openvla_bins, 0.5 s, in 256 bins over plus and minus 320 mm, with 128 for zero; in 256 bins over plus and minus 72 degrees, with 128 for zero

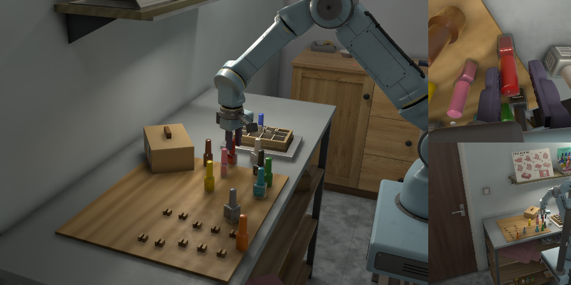R 46 7 1357, -2 91 41, 67 -29 68, 28. Base. Camera 634, 2 -91 -41

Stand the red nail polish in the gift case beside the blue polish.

128 128 128 128 128 128 1 128 128 128
